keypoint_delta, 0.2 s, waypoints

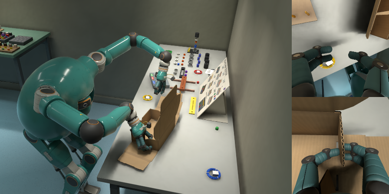R 54 936 1003, 53 77 -34, -42 -11 -90, 0, tips 0 -9 129, 12 7 131, -12 7 125. L 106 871 1419, -15 94 -32, -41 -35 -84, 36, tips 0 27 129, 12 -26 131, -12 -26 131. Base. Camera 943, 2 53 85, 100 -3 0

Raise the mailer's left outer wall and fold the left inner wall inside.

R498516499502499501498497493t500513492i500489493m500491499 L535507485498500497502503504t500501500i500500500m500500500 B500500500
